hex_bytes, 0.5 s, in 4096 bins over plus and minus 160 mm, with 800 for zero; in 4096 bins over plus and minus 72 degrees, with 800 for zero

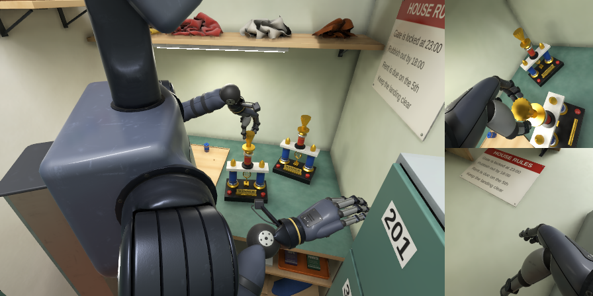R 293 465 379, 81 54 22, 52 -84 14, 96, tips 15 -12 123, 21 106 124, 4 106 125, -13 107 122, -28 104 102. L 107 478 832, 1 100 0, -69 0 -73, 47, tips 15 -16 125, 24 -77 125, 6 -77 125, -10 -40 65, -21 -39 59. Base. Camera 1602, -1 55 83, 100 1 0

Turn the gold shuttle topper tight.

8008008008008008000008008008008008008008008008008008008008008008008018077FD8027FF6AF83880080080080080080080080080080080080D80080180C800800800
